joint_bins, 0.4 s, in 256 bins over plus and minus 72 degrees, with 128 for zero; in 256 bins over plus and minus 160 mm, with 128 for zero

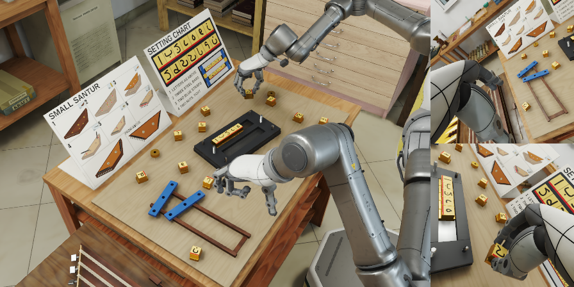R joints 84 50 -88 111 56 -50 59, 671 -48 930, 0 -1 -100, 83 55 -1, 20, tips 15 32 134, 26 68 135, 7 68 135, -11 47 60. L joints -19 80 63 127 93 -98 24, 380 556 1154, 0 0 -100, -100 0 0, 104, tips 9 10 133, 26 -112 135, 6 -113 135, -11 -43 72. Torso joints 668. Base. Camera 163 1063 1843, 36 -62 -70, -86 -50 0

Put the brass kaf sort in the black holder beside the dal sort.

133 98 130 128 118 79 193 14 128 128 128 128 128 128 128 128 128 128 128 128 128 128 128 128 128 128 128 255 128 128 128 128 128 128 128 128 128 128 128 128 129 128 128 128
